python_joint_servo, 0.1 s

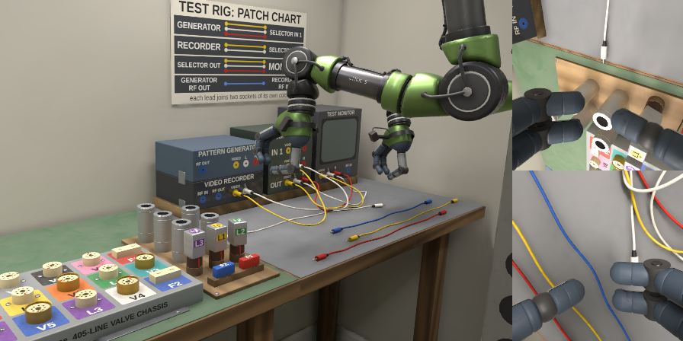R joints -21 -20 112 25 -107 50, 296 -101 115, 22 -2 -98, 87 -45 20, 18, tips 0 -18 129, 12 17 130, -12 17 130. L joints 9 -21 122 -16 -109 -13, 369 315 185, 50 19 -85, -87 12 -48, 19, tips 0 18 129, 12 -18 130, -12 -18 130. Torso joints 758. Base. Camera -334 1109 413, 66 -72 -21, -73 -68 3
right.servo_j([-0.368, -0.358, 1.955, 0.434, -1.861, 0.879])
right.gripper.move(0.018)
right.move_thumb(0.000, -0.018, 0.129)
right.move_index(0.012, 0.017, 0.130)
right.move_middle(-0.012, 0.017, 0.130)
left.servo_j([0.166, -0.363, 2.137, -0.273, -1.905, -0.231])
left.gripper.move(0.019)
left.move_thumb(0.000, 0.018, 0.129)
left.move_index(0.012, -0.018, 0.130)
left.move_middle(-0.012, -0.018, 0.130)
torso.move(0.758)
base.move(0.000, 0.000, 0.000)

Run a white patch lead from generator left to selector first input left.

right.servo_j([-0.344, -0.341, 1.935, 0.434, -1.873, 0.858])
right.move_thumb(0.000, -0.018, 0.130)
right.move_index(0.012, 0.018, 0.131)
right.move_middle(-0.012, 0.017, 0.131)
left.servo_j([0.145, -0.342, 2.118, -0.276, -1.917, -0.215])
left.move_thumb(0.000, 0.019, 0.129)
left.move_index(0.012, -0.018, 0.131)
left.move_middle(-0.012, -0.017, 0.130)
base.move(-0.004, 0.002, 0.005)
